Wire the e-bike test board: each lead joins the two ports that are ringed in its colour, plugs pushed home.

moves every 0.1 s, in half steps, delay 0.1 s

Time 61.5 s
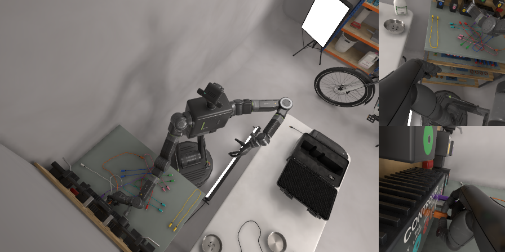C560 R416920320436574482434458562000t515539606i518561609m507545563r490543556l478542550e502881381 L628864413440566545538474589096t515512623i521394624m504394625r487393622l472396602e711810474

R492490481t508526478i509467473
R494490482498500501500
R498490484
hold
hold
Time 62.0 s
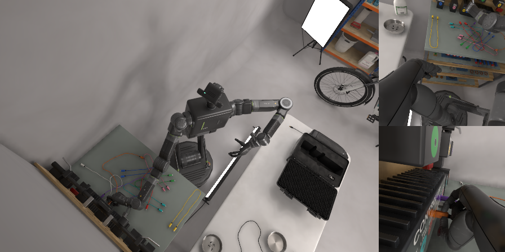C560 R416919319435574482435458563000t513540605i518562609m507545563r490543556l478542550e500877378 L628864413440566545538474589096t515512623i521394624m504394625r487393622l472396602e711810474

Rt508524481i508467474
R499494493t504513492i504481490
R502496499t500499500i500499500
R503498500i500501500
R503502500t500499500i500502500
R504502502t500498500i500502499
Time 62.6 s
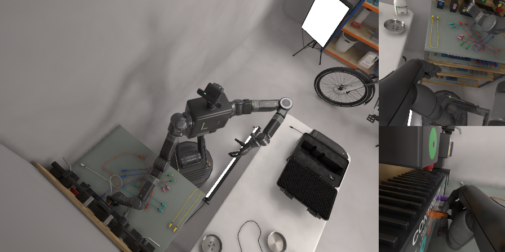C560 R416919319435573481435458563000t513539605i517564610m507545563r490543556l478542550e501879379 L628864412440566545538473589096t515512623i521394624m504394625r487393622l472396602e711810474

R505500506t500496500i500503499
R510496510t502492502i500503499m500499505r500499502l500500503
R515490513t503493501i500502498m500498507r500498506l500499503
R522482521t503495501i500499499m500498508r500499505l501498506
R525478529i500497499m500500506r500497505l501499503
